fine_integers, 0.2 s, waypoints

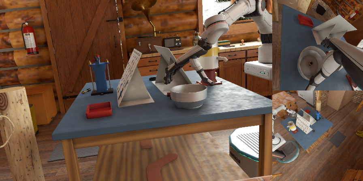R 732 386 830, 0 0 -100, 75 -67 0, 136, tips 21 -45 155, 30 177 155, 5 178 156, -18 178 151, -42 173 124. Base. Camera 1053 1455 1097, -7 -97 -23, -99 10 -11
73176,38595,82969,-28646,-12832,20,13630,2138,-4454,15512,2961,17706,15544,528,17752,15645,-1778,17827,15141,-4213,17310,12359,0,0,0

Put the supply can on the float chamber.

73098,38570,81733,-28676,-12846,-87,13630,2145,-4389,15489,2961,17629,15552,528,17719,15631,-1775,17878,15115,-4202,17371,12402,2,8,-2
